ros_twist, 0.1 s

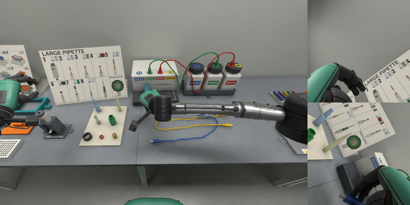R 489 17 124, 34 -15 -93, 79 58 20, 8, tips 15 33 124, 24 57 126, 6 56 125, -10 43 56, -22 41 51. L 474 453 254, 81 17 -57, -56 -11 -82, 23, tips 15 -28 124, 24 -65 125, 7 -66 125, -10 -41 66, -22 -40 59. Base. Head 0 43. Camera 110 0 566, 68 0 -73, 0 -100 0

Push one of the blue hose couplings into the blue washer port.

right_twist: {linear: {x: 0.128, y: 0.050, z: 0.110}, angular: {x: -0.52, y: -0.62, z: 0.43}}
right_gripper: {position: 0.000}
right_thumb: {thumb_x: 0.005, thumb_y: 0.026, thumb_z: -0.009}
right_index: {index_x: -0.001, index_y: -0.010, index_z: -0.005}
right_middle: {middle_x: -0.001, middle_y: -0.010, middle_z: -0.005}
right_ring: {ring_x: 0.000, ring_y: 0.000, ring_z: 0.000}
right_little: {little_x: 0.000, little_y: 0.000, little_z: 0.000}
left_twist: {linear: {x: 0.000, y: 0.000, z: 0.000}, angular: {x: 0.00, y: 0.00, z: 0.00}}
left_gripper: {position: 0.023}
left_thumb: {thumb_x: 0.000, thumb_y: 0.000, thumb_z: 0.000}
left_index: {index_x: 0.000, index_y: 0.000, index_z: 0.000}
left_middle: {middle_x: 0.000, middle_y: 0.000, middle_z: 0.000}
left_ring: {ring_x: 0.000, ring_y: 0.000, ring_z: 0.000}
left_little: {little_x: 0.000, little_y: 0.000, little_z: 0.000}
cmd_vel: {linear: {x: 0.000, y: 0.000}, angular: {z: 0.00}}
head: {pan: 0.00, tilt: 0.00}
